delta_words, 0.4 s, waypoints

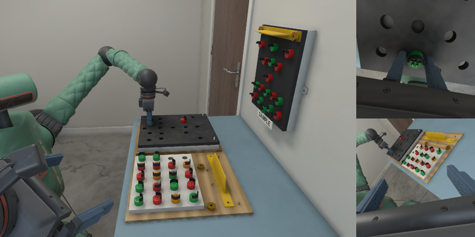R -156 250 305, 34 40 85, 78 37 -49, 110. L -133 491 1053, 1 100 0, 6 0 -100, 36. Base. Camera 561, 0 41 91, 100 -1 0

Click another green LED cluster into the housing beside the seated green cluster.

R right 0 L up 13 near 1 tipaway 0 open 1 B500500499
